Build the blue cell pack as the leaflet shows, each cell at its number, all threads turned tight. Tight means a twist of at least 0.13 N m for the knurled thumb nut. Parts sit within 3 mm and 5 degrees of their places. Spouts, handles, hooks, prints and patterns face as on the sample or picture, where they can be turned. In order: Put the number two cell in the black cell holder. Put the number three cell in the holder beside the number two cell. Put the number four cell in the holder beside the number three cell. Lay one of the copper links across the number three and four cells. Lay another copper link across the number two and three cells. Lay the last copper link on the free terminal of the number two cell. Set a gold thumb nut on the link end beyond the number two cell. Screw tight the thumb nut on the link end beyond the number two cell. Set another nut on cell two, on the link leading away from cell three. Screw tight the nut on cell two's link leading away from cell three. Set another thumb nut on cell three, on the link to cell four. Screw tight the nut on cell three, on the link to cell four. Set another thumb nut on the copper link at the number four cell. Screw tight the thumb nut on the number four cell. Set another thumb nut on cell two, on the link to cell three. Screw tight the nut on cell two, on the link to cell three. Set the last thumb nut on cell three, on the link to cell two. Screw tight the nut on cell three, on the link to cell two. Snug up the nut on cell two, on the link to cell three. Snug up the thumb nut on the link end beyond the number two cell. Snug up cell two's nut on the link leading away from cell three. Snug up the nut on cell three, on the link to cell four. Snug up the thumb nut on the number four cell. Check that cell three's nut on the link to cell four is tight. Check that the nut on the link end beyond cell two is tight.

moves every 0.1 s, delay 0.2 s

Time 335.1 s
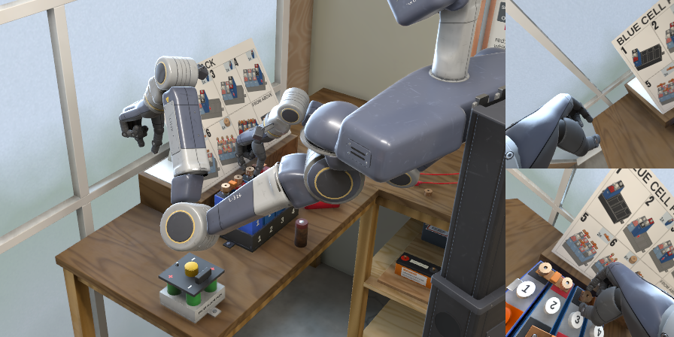C531 R504735633500600500420500560014t516526624i515566626m506544574r490541566l479540559e596717609 L447690584500600500579501438014t515474625i515433625m506456574r490460566l478461559e477696515

Ri500501500m500499501r500499500
hold
R501498499t500499500i500502500
R501495500
R502490500e498495506
R502486500
R505482502
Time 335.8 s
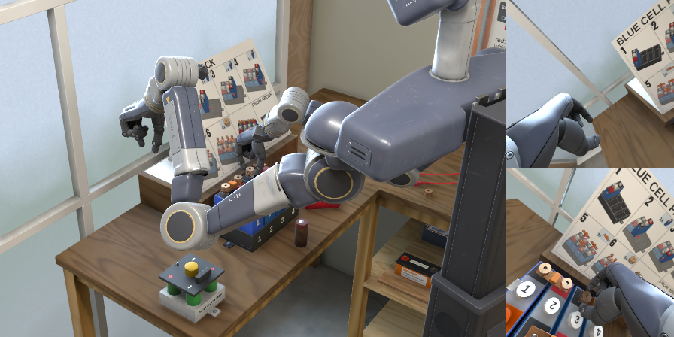C531 R504734633500600500420500560015t516525624i515568626m506543575r490540566l479540559e596716609 L447690584500600500579501438014t515474625i515433625m506456574r490460566l478461559e477696515

R510478507
R521480516
R532488526500501500500
R540497532
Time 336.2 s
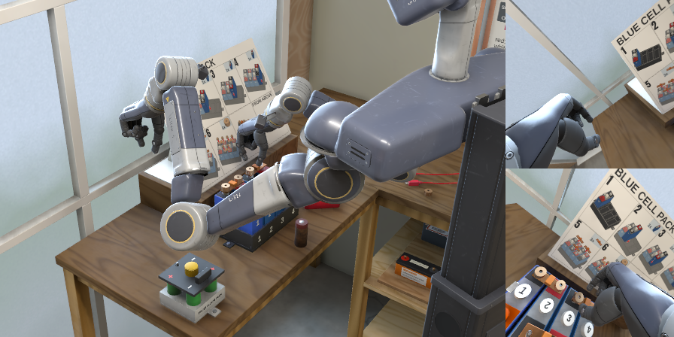C531 R506727634500600500420500560016t515525624i515568626m506543575r490540566l479540559e595714612 L447690584500600500579501438014t515474625i515433625m506456574r490460566l478461559e477696515

R543503534500501500500
R542506534500502500500
R541509533
R541510533500501499500
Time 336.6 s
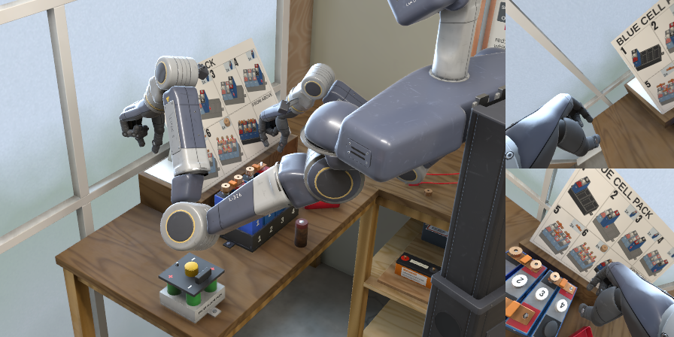C531 R521725647500600500420499561016t515525624i515568626m506543575r490540566l479540559e605717614 L448690584500600500579501438014t515474625i515433625m506456574r490460566l478461559e477696515

R541510533500501500500e523504500
R541510533500502500500
R542510533
R541510533500502500500
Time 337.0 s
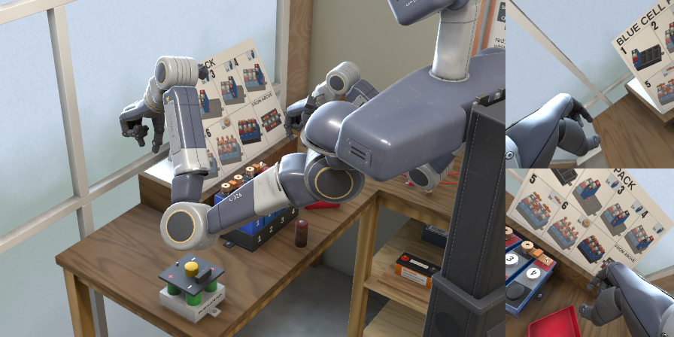C531 R538729662500600500422500562016t515525624i515568626m506543575r490540566l479540559e615720613 L447690584500600500579501438014t515474625i515433625m506456574r490460566l478461559e477696515

R541510533
R540513532500501500500
R540516532500501500500
R538520530500502500500
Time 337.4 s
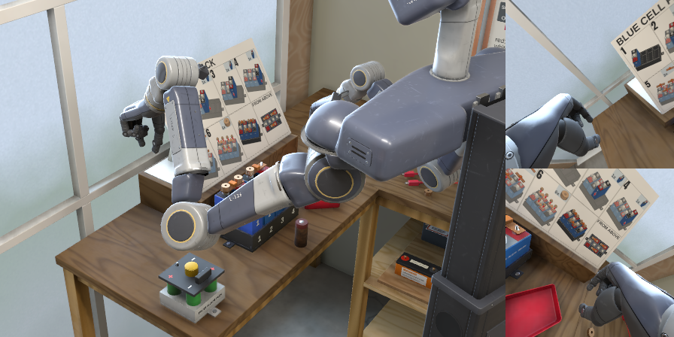C531 R556734676500600500423500564016t515525624i515568626m506543575r490540566l479540559e622722612 L448690584500600500579501438014t515474625i515433625m506456574r490460566l478461559e477696515

R534526527
R527531521501501499500
R519533514501501500500
R511529508500501500500
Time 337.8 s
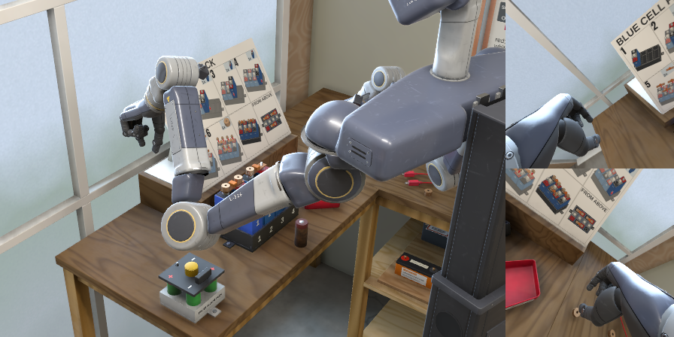C531 R572743690500600499424500566016t515525624i515568626m506543575r490540566l479540559e627722612 L448690584500600500579501438014t515474625i515433625m506456574r490460566l478461559e477696515

R505521503
R501511500501501500500
R500504499
hold
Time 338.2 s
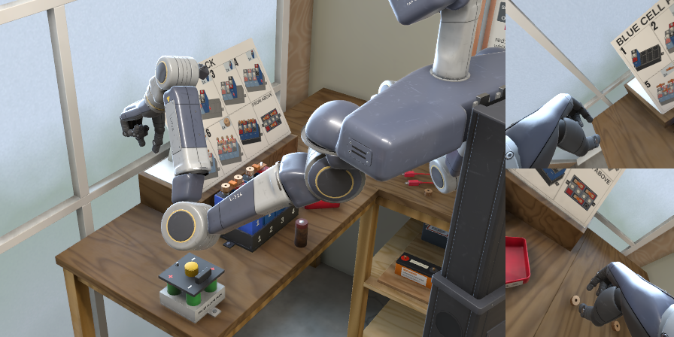C531 R577755694500600499425501566016t515525624i515568626m506543575r490540566l479540559e628723611 L448690584500600500579501438014t515474625i515433625m506456574r490460566l478461559e477696515

hold
hold
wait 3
R500505499
R500512499
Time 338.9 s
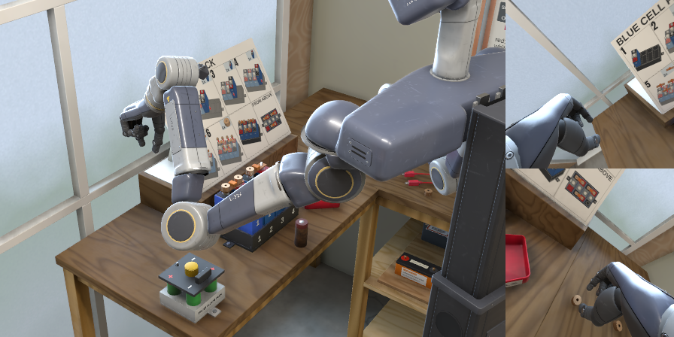C531 R577757694500600500426500567016t515525624i515568626m506543575r490540566l479540559e628723610 L448690584500600500579501438014t515474625i515433625m506456574r490460566l478461559e477696515

R500517499
R501518499
R501515499
R500512499
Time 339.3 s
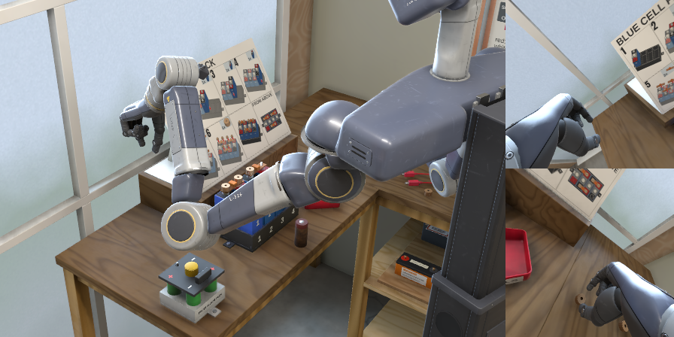C531 R577762694500600500426500567016t515525624i515568626m506543575r490540566l479540559e628724609 L448690584500600500579501438014t515474625i515433625m506456574r490460566l478461559e477696515

R500508499
R501506499
hold
hold
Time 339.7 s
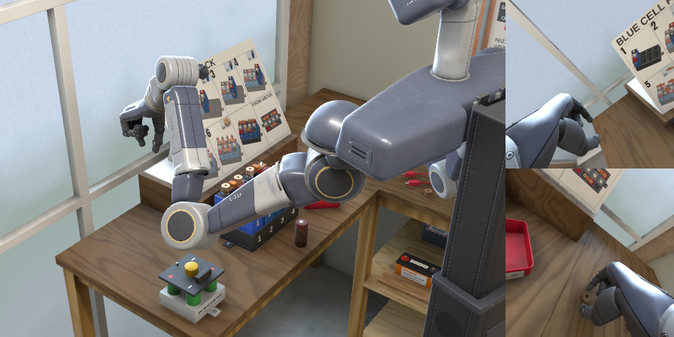C531 R577767694500600500426500567016t515525624i515568626m506543575r490540566l479540559e628724608 L448690584500600500579501438014t515474625i515433625m506456574r490460566l478461559e477696515

hold
Rt500505500i500494500
R500500499
Ri500493500
Rt499504500i500493500
R501500499t500504500i501493499
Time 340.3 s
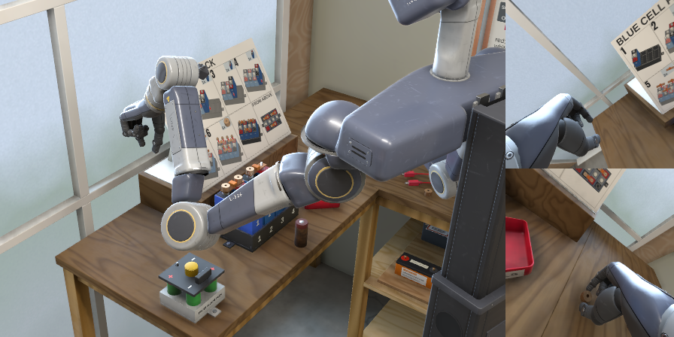C531 R577768694500600500426500567011t516528624i515565626m506543574r490540566l479540559e628724608 L448690584500600500579501438014t515474625i515433625m506456574r490460566l478461559e477696515

Rt499500500i501496499
Rt500505499i501493498m500500499
Rt501510497i501490497m500500497r500500497l500500498
Rt502513496i502488496
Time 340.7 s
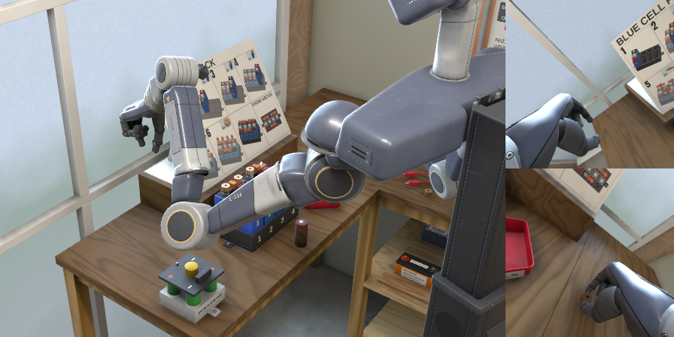C531 R577768694500600500426500567008t515529625i516561626m506543575r490540566l479540559e628724608 L448690584500600500579501438014t515474625i515433625m506456574r490460566l478461559e477696515

Rm500500497r500500497l500500497
Rt501512497i502487496m500500497r500500497
Rm500500497l501501498
Rm500500497r500500497l501501498
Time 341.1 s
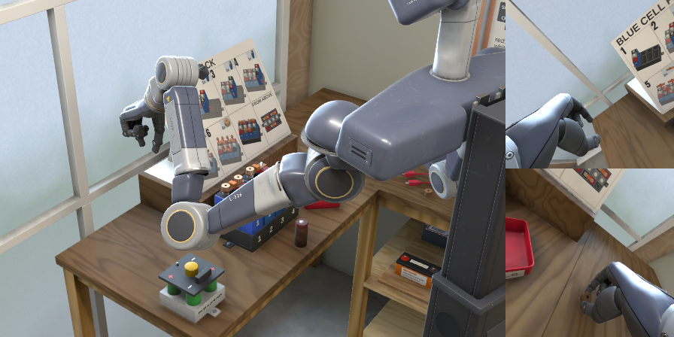C531 R577768694500600500426500567006t516531624i516560626m506543572r490540563l479540557e628724608 L448690584500600500579501438014t515474625i515433625m506456574r490460566l478461559e477696515

hold
Rm500500497r500501497l500500498
R501498499
R501495499m500500497r500501497l500500498
